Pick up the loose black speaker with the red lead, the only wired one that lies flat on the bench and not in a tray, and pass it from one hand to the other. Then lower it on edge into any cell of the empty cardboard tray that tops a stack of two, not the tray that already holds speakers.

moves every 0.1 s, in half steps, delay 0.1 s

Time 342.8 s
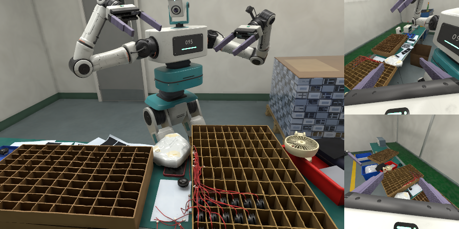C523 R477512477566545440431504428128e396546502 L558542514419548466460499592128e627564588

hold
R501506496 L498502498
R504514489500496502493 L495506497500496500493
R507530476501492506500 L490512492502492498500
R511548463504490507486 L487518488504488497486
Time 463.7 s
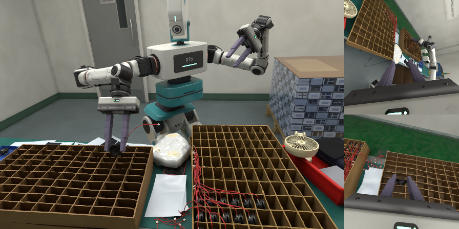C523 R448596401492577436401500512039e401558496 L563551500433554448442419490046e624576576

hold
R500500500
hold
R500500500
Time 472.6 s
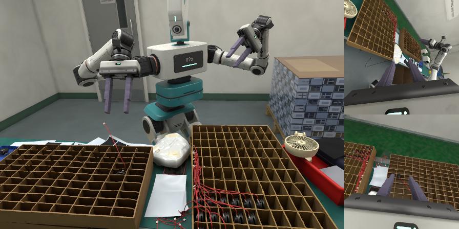C523 R450570417492578438401500512052e401555495 L563551500433554448442419490046e624576576

hold
hold
hold
hold
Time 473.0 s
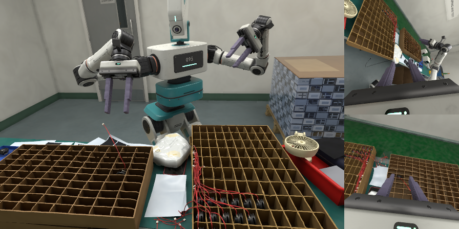C523 R450570417492578438401500512052e401555495 L563551500433554448442419490046e624576576

hold
hold
hold
hold
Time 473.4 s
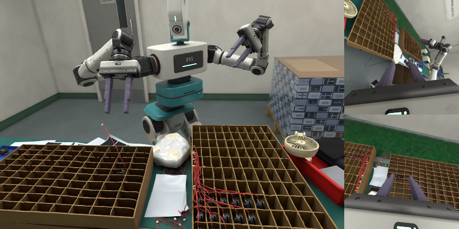C523 R450570417492578438401500512052e401555495 L563551500433554448442419490046e624576576

hold
hold
hold
hold
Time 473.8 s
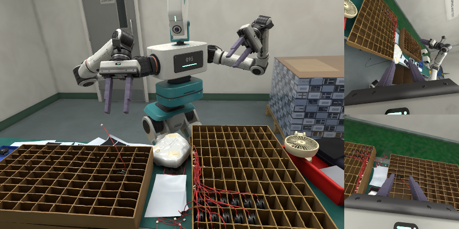C523 R450570417492578438401500512052e401555495 L563551500433554448442419490046e624576576

hold
hold
hold
hold
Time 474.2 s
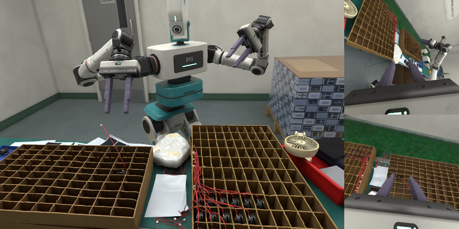C523 R450570417492578438401500512052e401555495 L563551500433554448442419490046e624576576

hold
hold
hold
hold
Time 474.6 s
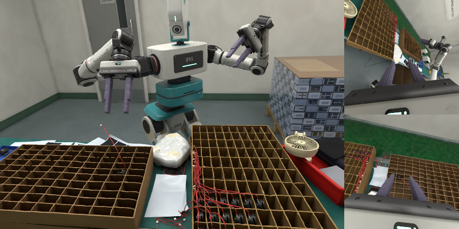C523 R450570417492578438401500512052e401555495 L563551500433554448442419490046e624576576

done
